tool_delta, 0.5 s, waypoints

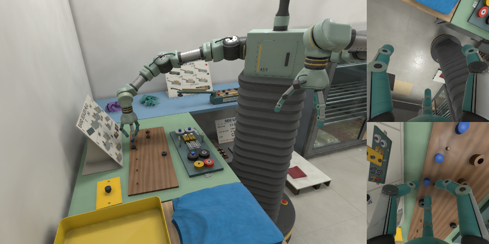R -322 619 1059, 1 100 0, 100 -1 -6, 37, tips 0 -27 146, 23 13 146, -23 13 147. L 394 314 652, 0 100 0, -91 0 41, 142, tips 0 82 147, 71 -41 147, -71 -41 147. Base. Camera 674, -2 46 89, 100 4 0

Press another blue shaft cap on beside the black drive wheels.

R502496511501500501501t500500500i500500499m500500500 L500500500500500500500 B500500500
